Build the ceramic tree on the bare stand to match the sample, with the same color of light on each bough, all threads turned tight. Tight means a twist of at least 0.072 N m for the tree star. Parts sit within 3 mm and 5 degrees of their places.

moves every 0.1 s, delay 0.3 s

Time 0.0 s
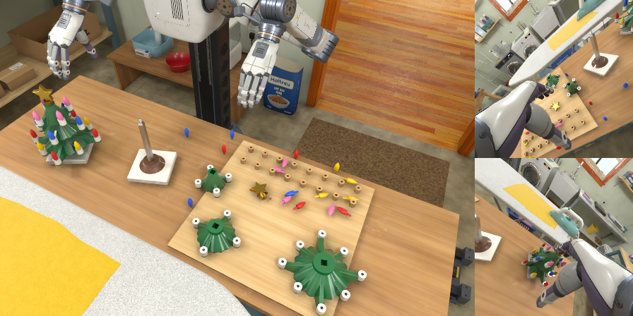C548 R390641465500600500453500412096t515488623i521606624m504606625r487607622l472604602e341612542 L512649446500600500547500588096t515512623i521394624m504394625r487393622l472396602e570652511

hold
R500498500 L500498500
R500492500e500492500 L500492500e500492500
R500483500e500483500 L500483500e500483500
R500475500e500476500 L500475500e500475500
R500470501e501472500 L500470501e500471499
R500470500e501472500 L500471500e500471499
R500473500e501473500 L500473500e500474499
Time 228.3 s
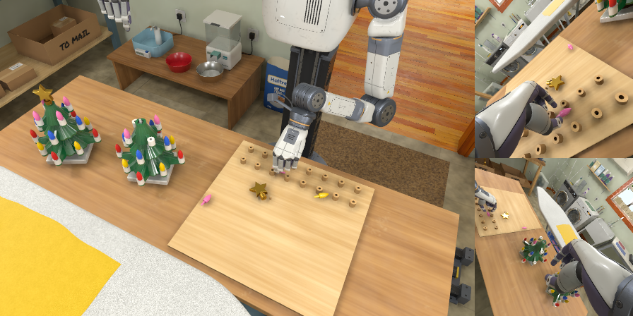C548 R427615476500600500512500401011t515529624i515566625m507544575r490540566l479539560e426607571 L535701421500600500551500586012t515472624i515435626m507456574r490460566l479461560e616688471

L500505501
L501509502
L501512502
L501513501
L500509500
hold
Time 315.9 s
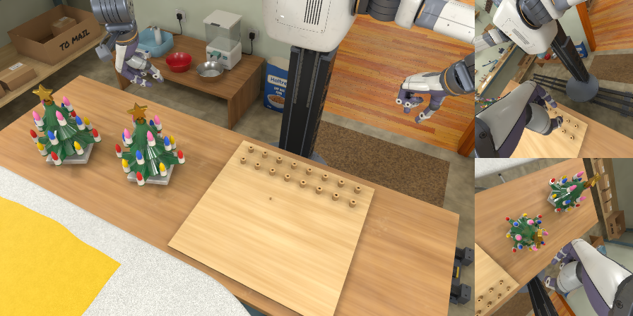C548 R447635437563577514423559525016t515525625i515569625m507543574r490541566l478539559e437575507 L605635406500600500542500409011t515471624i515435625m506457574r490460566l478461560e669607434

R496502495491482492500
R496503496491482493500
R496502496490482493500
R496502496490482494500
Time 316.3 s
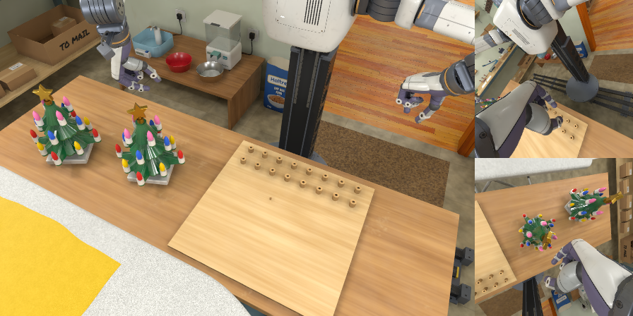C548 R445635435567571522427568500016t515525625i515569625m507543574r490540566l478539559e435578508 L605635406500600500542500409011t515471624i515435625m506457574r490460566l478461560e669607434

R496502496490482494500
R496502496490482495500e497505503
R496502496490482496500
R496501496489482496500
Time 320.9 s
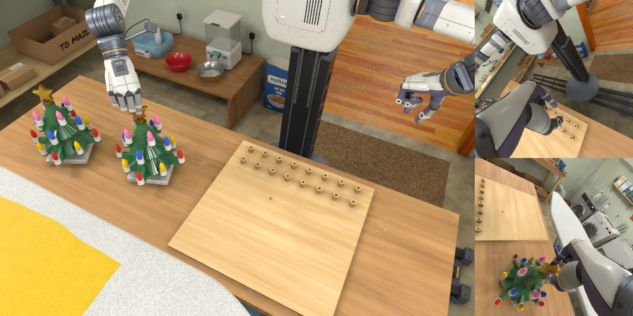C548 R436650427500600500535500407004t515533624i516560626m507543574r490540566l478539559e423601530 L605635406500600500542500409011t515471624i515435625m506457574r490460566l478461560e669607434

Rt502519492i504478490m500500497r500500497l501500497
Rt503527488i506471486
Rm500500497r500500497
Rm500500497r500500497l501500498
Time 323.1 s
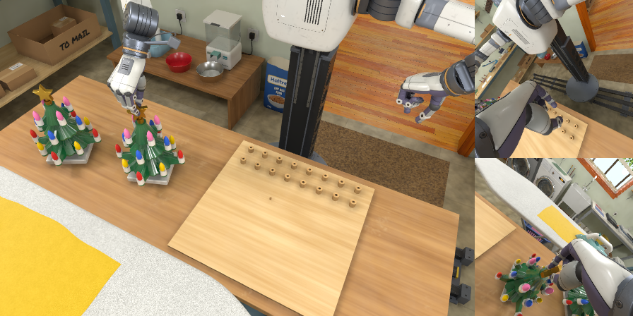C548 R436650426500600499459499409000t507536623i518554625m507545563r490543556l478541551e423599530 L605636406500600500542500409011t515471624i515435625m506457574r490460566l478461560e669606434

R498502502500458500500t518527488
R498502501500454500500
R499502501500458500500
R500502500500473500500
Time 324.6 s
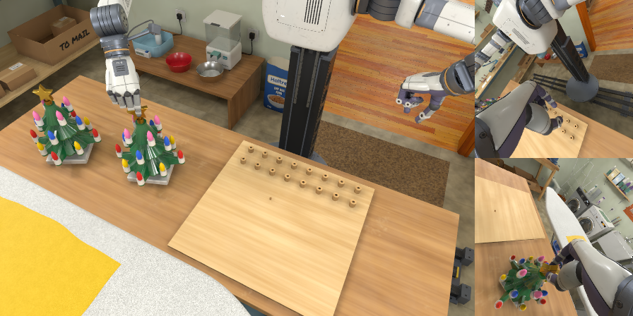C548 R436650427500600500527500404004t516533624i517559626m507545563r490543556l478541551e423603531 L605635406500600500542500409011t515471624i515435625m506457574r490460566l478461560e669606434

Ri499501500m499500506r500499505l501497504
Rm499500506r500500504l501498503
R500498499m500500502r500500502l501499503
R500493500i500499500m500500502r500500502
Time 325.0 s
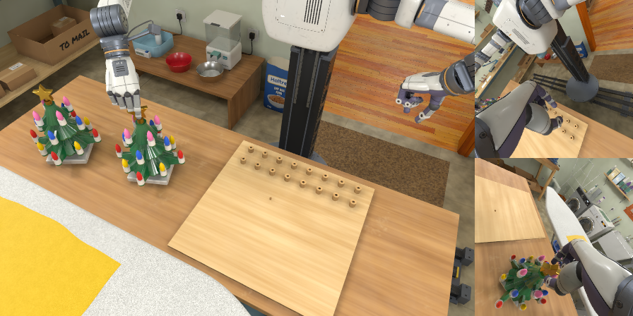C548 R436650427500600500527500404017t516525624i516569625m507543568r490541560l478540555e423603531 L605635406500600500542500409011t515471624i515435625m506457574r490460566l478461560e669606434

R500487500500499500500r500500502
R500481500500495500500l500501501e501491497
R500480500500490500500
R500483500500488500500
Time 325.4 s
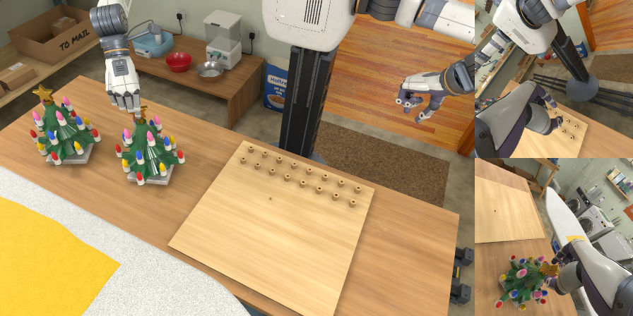C548 R436650427500600500527500404016t516525624i515569625m506543573r490540564l479538558e423603531 L605635406500600500542500409011t515471624i515435625m506457574r490460566l478461560e669606434

R500488500500489500500
R500494500500493500500
hold
hold
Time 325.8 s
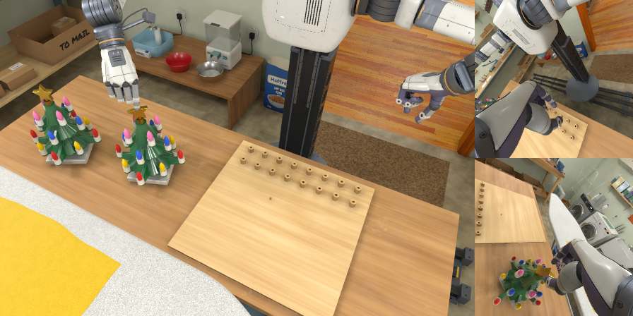C548 R435643427500600499537499407016t516525624i515569625m506543574r490540566l479539559e423601530 L605635406500600500542500409011t515471624i515435625m506457574r490460566l478461560e669607434

hold
Rt499498501i500503501m500500502
Rt499489502i500512502m499502515
Rt499476502i502524502m498520539
Rt500468499i505527500m499543547
Rt501473497i504522497m499553533
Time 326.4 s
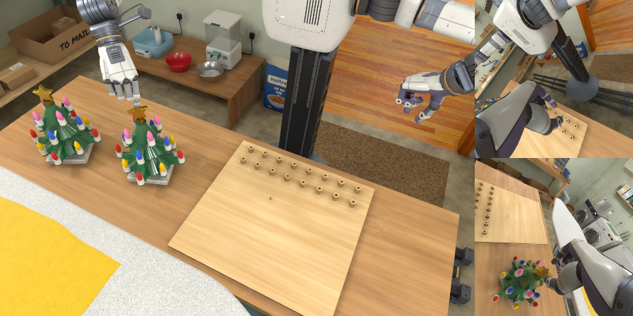C548 R436641427500600499542499409017t515525624i515570625m506543574r490540566l479539559e424601529 L605635406500600500542500409011t515471624i515435625m506457574r490460566l478461560e669607434

Ri506513497m502541513
Rt500494498m502525501
hold
hold
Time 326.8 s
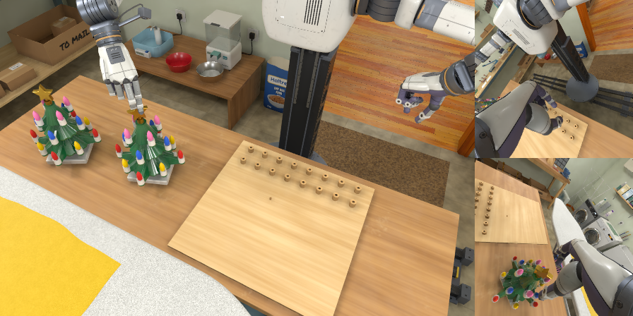C548 R436641427500600499542499409081t515494625i519599626m504581624r490540566l479539559e423601529 L605635406500600500542500409011t515471624i515435625m506457574r490460566l478461560e669607434

hold
hold
hold
Rt500517502i501488501m500488500
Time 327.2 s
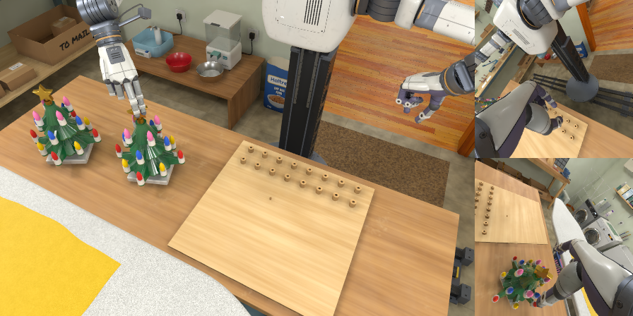C548 R435641427500600499542499409096t515488623i523605625m506606625r490540566l479539559e423601529 L605635406500600500542500409011t515471624i515435625m506457574r490460566l478461560e669607434

hold
Rt500515501i500489500m500488500
Rt500510500i500491499m500488500
Rt500512500i500490500m500488500
Rt500513500i500489500m500488500
Rt500511500i500488500m500488500
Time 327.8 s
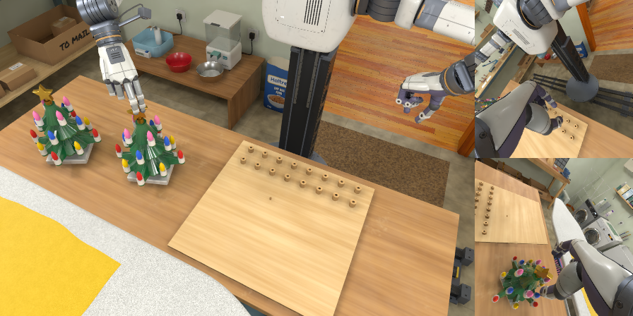C548 R435641427500600499542499409072t515505625i524591626m506593625r490540566l479539559e423601529 L605635406500600500542500409011t515471624i515435625m506457574r490460566l478461560e669607434

Rt500509500i500488500m500488500
Rt500508500i500488500m500488500
Rt500506498i500497499m500497499
Rt500503500i500496500m500496500
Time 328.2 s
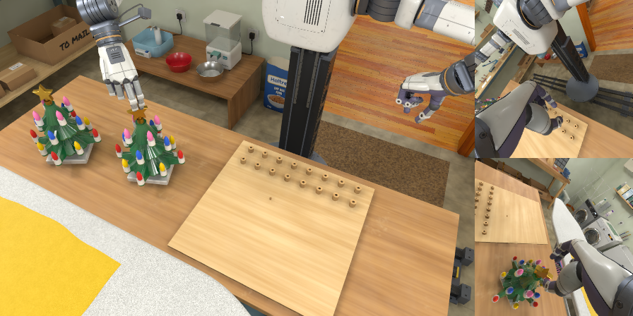C548 R435641427500600499542499409043t515519625i524577626m506577625r490540566l479539559e423601529 L605635406500600500542500409011t515471624i515435625m506457574r490460566l478461560e669607434

Rt501507498i499496499m500496499r500500499
Rt501516496i499490498m500491497r500500497l500500498
Rt500503500i500498500m500498500r500499500l501500500
R500501500t499494502i501502501m500502501r500500501l500500501
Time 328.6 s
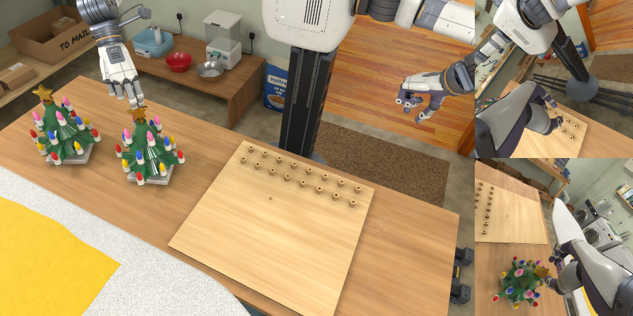C548 R435641427500600499542499409029t515526624i524569625m506569625r490540566l479539559e423601529 L605635406500600500542500409011t515471624i515435625m506457574r490460566l478461560e669607434

R500503500m500504502r500500502
R500505500
R500507500i500501500
R500508500
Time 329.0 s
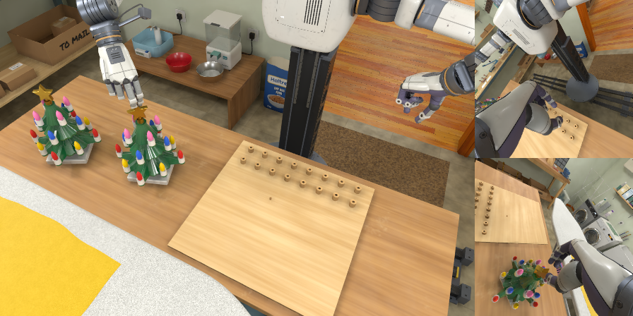C548 R436641427500600499542499409022t515529624i524566625m506566625r490540565l479539559e423601529 L605635406500600500542500409011t515471624i515435625m506457574r490460566l478461560e669607434

R500509500
R500509500
R500509500
R500509500
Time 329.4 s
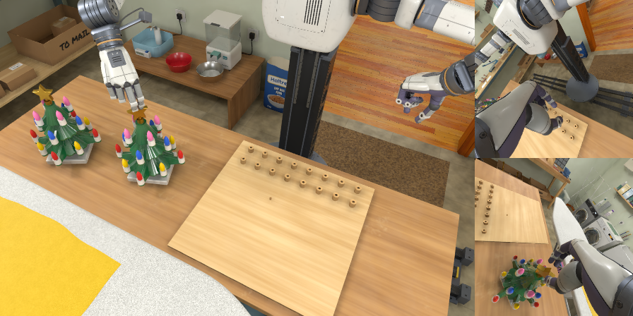C548 R435644427500600499542499409026t515526625i524567625m506567625r490540566l478539560e423602529 L605635406500600500542500409011t515471624i515435625m506457574r490460566l478461560e669607434

R501509500
R501508500
R500507500
R500505500
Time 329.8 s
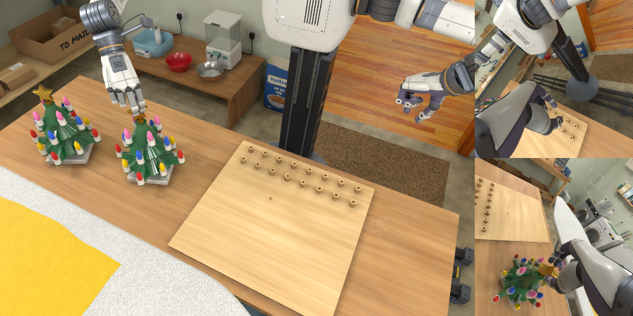C548 R435647427500600499542499409026t515526625i524567625m506567625r490540566l478539560e423603529 L605635406500600500542500409011t515471624i515435625m506457574r490460566l478461560e669607434

hold
hold
hold
Rt500507500i500495500m500495500
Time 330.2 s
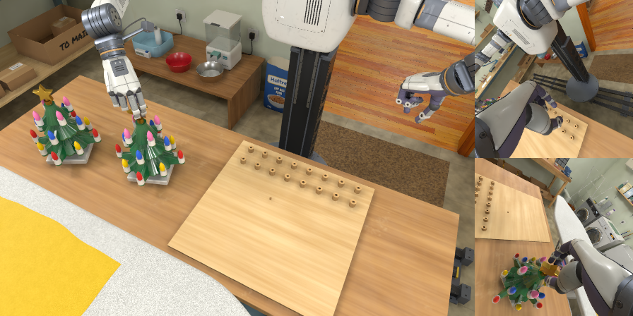C548 R436650427500600499542499409026t515526625i524567625m506567625r490540566l478539560e423604529 L605635406500600500542500409011t515471624i515435625m506457574r490460566l478461560e669607434

hold
Ri500495500m500495500
Rt500506500i500495500m500495500
Rt500505500i500495500m500495500
Rt500505500i500495500m500495500
Rt500500499i500499500m500497500
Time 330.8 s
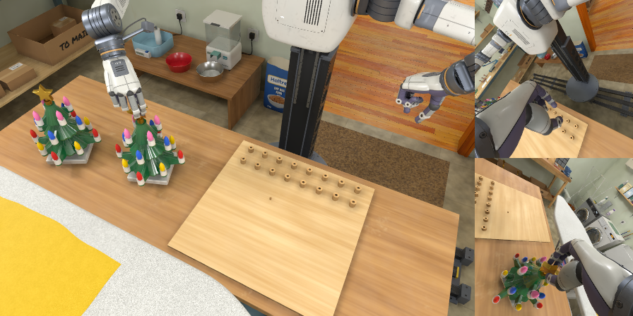C548 R436650427500600499542499409015t515532625i524562625m506562625r490540566l478539560e423604529 L605635406500600500542500409011t515471624i515435625m506457574r490460566l478461560e669607434

Rt501512496i499495498m500495498r500500499l501500499
Rt503523491i498490496m499491495r500500497l501500497
Rt504530487i497486495m499488493
R500500500500505500500i497487495m499488493r500500497l501500497
R500500500500515500500i497486494m499487493r500500497l501500498
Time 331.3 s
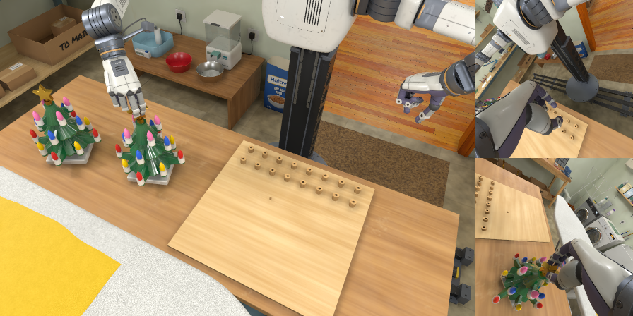C548 R436650427500600499542499409008t515535625i524558625m507558626r490540566l479539559e423604529 L605636405500600500542500409011t515471624i515435625m506457574r490460566l478461560e669607434

R500500500500524500500l500500498
R499500500500528500500i498487495r500500497l500500498e499490509
R499500500500528500500
R498500499500528500500i498490496m499485493r500501497l500501498
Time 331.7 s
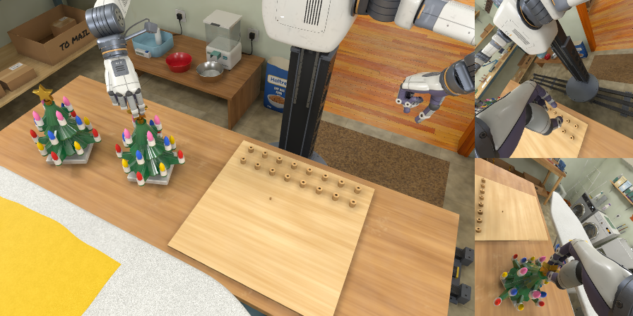C548 R436650427500600500532500405006t514537624i523557625m506558625r490540562l479539556e423604530 L605635406500600500542500409011t515471624i515435625m506457574r490460566l478461560e669607434

R498500499500523500500t509528488m499483492l500501498
R498499500500513500500
R498500500t511528488r500501498l500501498
R498500500500501500500
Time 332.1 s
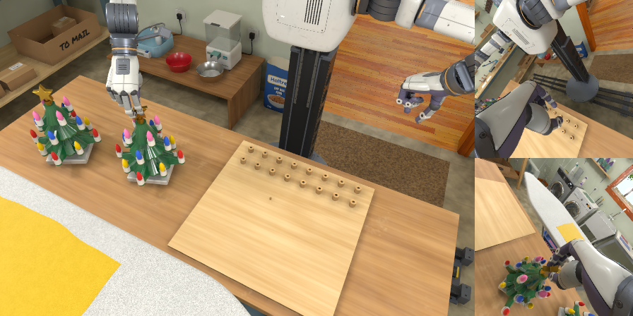C548 R436650427500600500496500400006t510537624i523555624m506560626r490540559l479540553e423601533 L605636406500600500542500409011t515471624i515435625m506457574r490460566l478461560e669607434

hold
R498500500500503500500t512529487m499482491r499501499
R498500500501512500500
R498500500501523500500e501493495
R499500500500530500500
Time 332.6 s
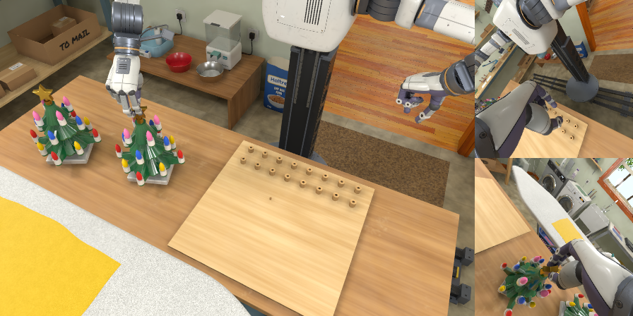C548 R436650427500600499489499401006t510537624i523555624m506560626r490542556l478541551e423600533 L605635406500600500542500409011t515471624i515435625m506457574r490460566l478461560e669607434

R499500500500530500500
R499500500500521500500t513529487i498493497m495480490r500501500
hold
Rt515529487m498481490
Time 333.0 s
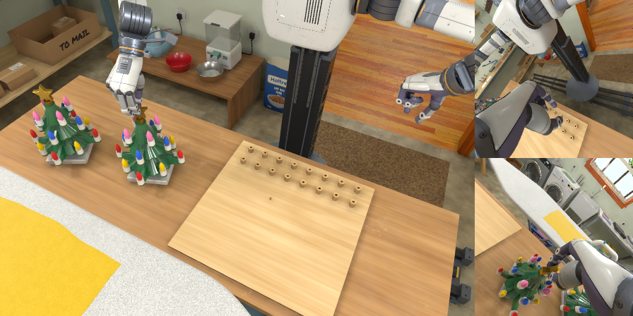C548 R436650427500600499466499406006t510537624i523554624m510561626r490542556l478541551e423598531 L605635405500600500542500409011t515471624i515435625m506457574r490460566l478461560e669606434

Rm505485493
hold
R501500502501495500500i499490496m502482491
R501500501501484500500
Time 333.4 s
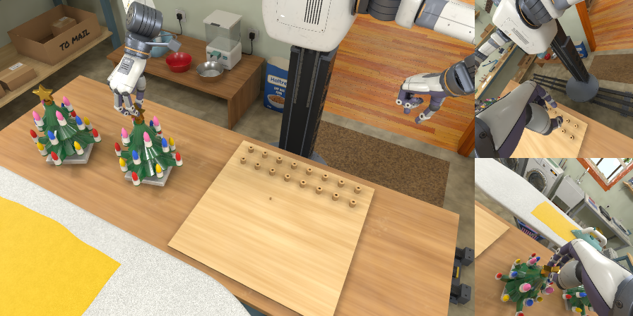C548 R435650426499600499450499413006t510537624i522555624m500560625r490543556l478541551e424598528 L605636405500600500542500409011t515471624i515435625m506457574r490460566l478461560e669606434

R502500501500481499500t512527488m499481490
R502500501500487499500
hold
Ri497487495m495482490
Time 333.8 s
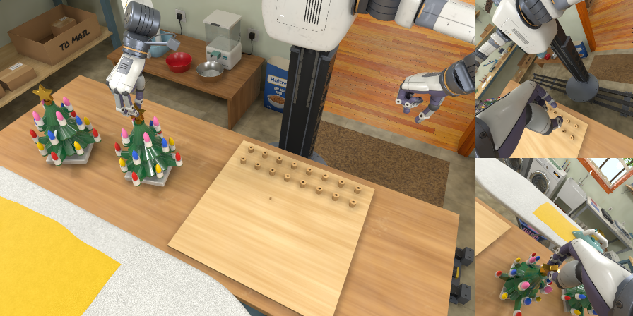C548 R435650427499600500457499410006t513538624i524557625m506560626r490543556l478541551e423598530 L605636405500600500542500409011t515471624i515435625m506457574r490460566l478461560e669606434

hold
hold
Rt508521492i499490497m503487494
Rt504508498i500497499m503495498
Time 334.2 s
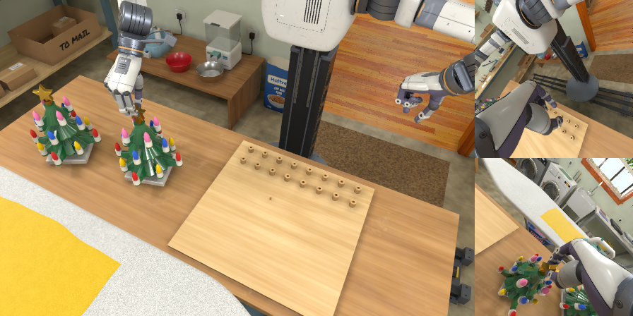C548 R435650427499600500467499406007t516537624i524558625m508559625r490543556l478541551e423599531 L605635405500600500542500409011t515471624i515435625m506457574r490460566l478461560e669606434

Rt501499500i500501500m501501500
R503500501t500497500i500503500m499503500
Rt501495500i500505500m500505500
Rt501488500i500511500m501510500r500498503l500500503
